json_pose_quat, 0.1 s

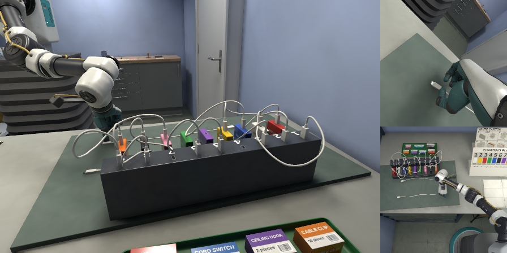R 371 -513 32, 6 2 -100, -14 99 1, 8, tips 18 30 106, 18 64 108, 6 43 74, -10 40 66, -22 39 60. Base. Camera 558 -1204 347, 11 91 -39, 99 -13 -2
{"arm": {"position": [0.371, -0.513, 0.032], "rotation": [0.029, -0.068, 0.997, 0.006], "gripper": 0.008, "thumb": [0.018, 0.030, 0.106], "index": [0.018, 0.064, 0.108], "middle": [0.006, 0.043, 0.074], "ring": [-0.010, 0.040, 0.066], "little": [-0.022, 0.039, 0.060]}, "base": [0.000, 0.000, 0.000]}

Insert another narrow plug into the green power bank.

{"arm": {"position": [0.372, -0.513, 0.019], "rotation": [0.052, -0.066, 0.996, 0.011], "ring": [-0.010, 0.040, 0.065], "little": [-0.021, 0.039, 0.059]}}
